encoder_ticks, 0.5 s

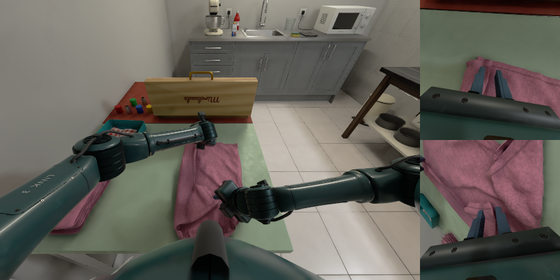R joints 66 38 -105 126 -155 61 -33, 367 -35 840, 43 37 -82, -52 -64 -56, 24. L joints 70 4 -95 56 36 -67 64, 649 52 836, 60 20 -78, 1 -97 -25, 22. Torso joints 416. Base. Head 0 43. Camera 112 0 1349, 73 0 -68, 0 -100 0
2797,2478,854,3482,283,2737,1667,24,2846,2096,973,2684,2454,1285,2776,22,416,0,0,2048,2047,2538

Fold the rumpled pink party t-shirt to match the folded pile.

2830,2517,868,3538,322,2756,1655,28,2866,2110,986,2739,2460,1240,2782,26,416,0,0,2048,2047,2538
